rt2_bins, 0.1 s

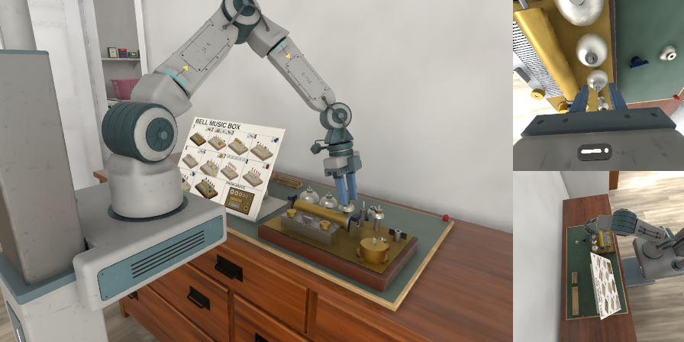R 507 -255 121, -2 -27 -96, 99 -10 1, 38. Base. Camera -273 -589 462, 72 62 -31, 65 -76 0

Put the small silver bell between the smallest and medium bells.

0 128 128 131 128 128 128 168 128 128 128
